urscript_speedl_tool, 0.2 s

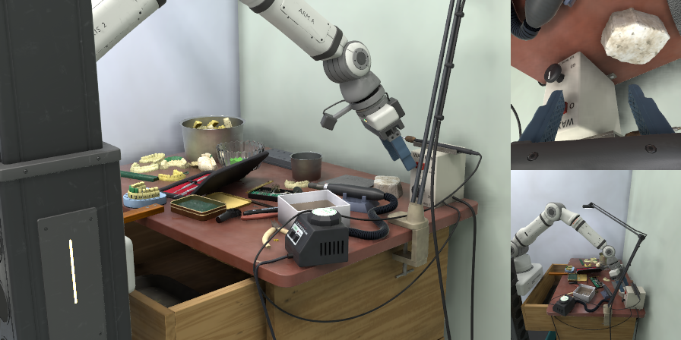R 278 383 1430, 50 86 10, -18 0 98, 65. Base. Camera 469, -1 27 96, 100 2 0

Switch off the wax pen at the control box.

speedl(in_tool([0.000, 0.000, 0.000, 0.00, 0.00, 0.00]), a=5)
rq_move(107)
set_base([0.000, 0.000, 0.00])
